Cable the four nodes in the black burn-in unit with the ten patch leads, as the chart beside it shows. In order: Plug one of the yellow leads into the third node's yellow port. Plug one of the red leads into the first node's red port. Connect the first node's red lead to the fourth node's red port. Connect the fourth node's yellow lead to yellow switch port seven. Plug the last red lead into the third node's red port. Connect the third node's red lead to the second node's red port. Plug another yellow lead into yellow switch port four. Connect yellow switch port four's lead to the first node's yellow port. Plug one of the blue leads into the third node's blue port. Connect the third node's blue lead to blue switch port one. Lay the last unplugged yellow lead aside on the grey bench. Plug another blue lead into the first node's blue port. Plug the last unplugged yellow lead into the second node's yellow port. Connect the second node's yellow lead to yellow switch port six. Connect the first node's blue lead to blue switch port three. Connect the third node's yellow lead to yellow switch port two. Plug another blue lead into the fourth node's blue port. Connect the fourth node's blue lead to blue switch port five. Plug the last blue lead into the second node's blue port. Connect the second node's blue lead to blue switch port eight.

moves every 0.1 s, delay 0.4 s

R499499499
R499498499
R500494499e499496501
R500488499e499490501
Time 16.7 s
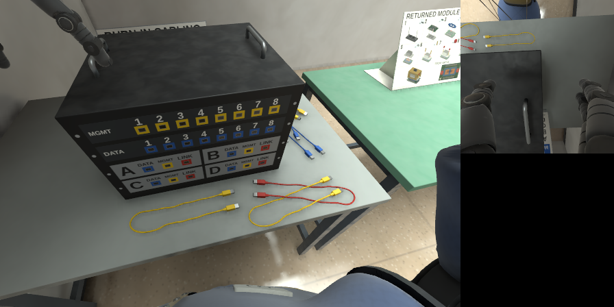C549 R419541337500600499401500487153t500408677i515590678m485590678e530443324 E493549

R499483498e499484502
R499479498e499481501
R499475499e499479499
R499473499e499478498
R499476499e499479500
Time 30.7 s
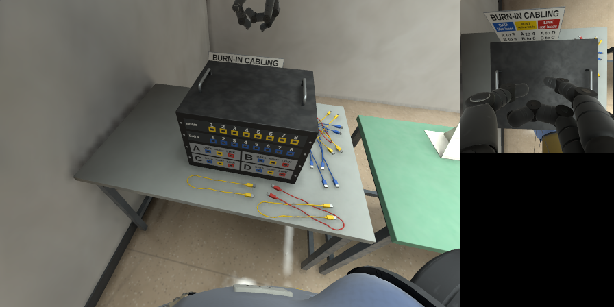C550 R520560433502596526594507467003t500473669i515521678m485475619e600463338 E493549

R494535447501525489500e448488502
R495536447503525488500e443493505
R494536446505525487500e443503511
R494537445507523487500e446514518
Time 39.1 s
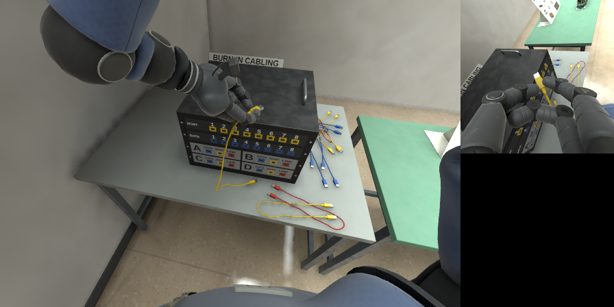C549 R512580354567564538513540409000t500493669i515519677m485475619e523440317 E493549

R487468521503486502500e519481465
R486470522502485505500e535487479
R485472524500484507500e550493495
R484474530498485508500e553499506
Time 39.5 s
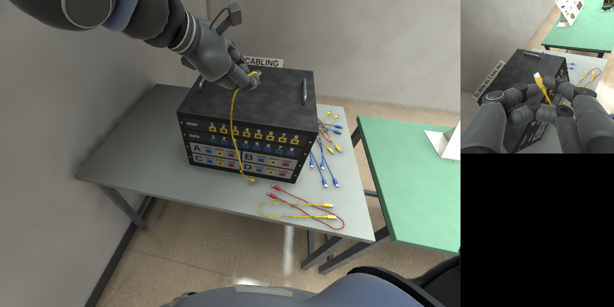C549 R508558360557562553531544416000t500493669i515519677m485475619e533429302 E493549

R481479535497486507500e549506517
R477484541497486507500e544514530
R473490543497486506500e535516534
R472494544497487505500e525516533
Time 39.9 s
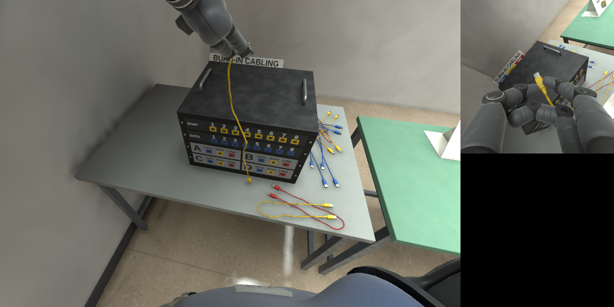C549 R502546371540565564545548424000t500493669i515519677m485475619e547423292 E493549

R473497542498487504500e517516529
R475498539500487503500e519520532
R479500534500487503500e520522533
R484500529500488502500e519518527
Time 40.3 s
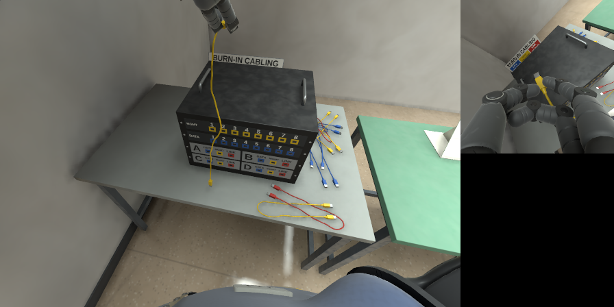C550 R491540389521572566555548431000t500493669i515519677m485475619e563427301 E493549

R485500525501489502500e516515521
R485500522501491502500e510513517
R485500520500493501500
R486500518
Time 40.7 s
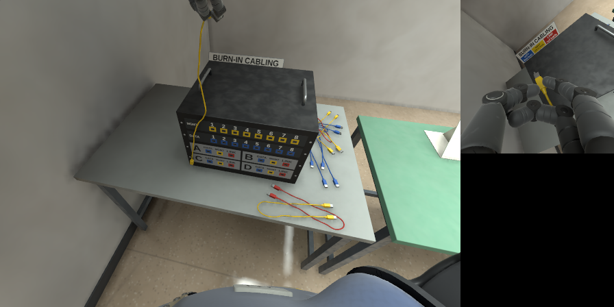C550 R482540405506574567564548441000t500493669i515519677m485475619e570433312 E493549

R488500516
R491500511
R494499506
hold
